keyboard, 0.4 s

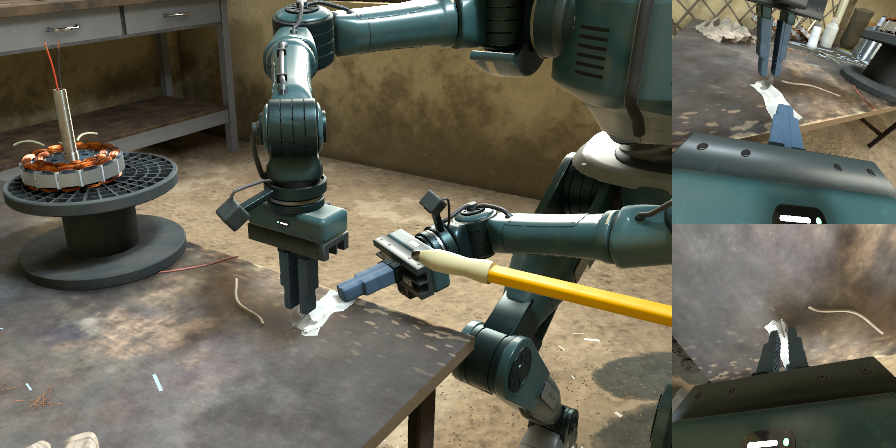R -51 394 721, -1 100 1, -81 -1 59, 12. L 7 419 789, -88 19 -45, -45 1 89, 0. Camera 432, -1 38 92, 100 2 0

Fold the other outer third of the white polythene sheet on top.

R> a3 w7 x12
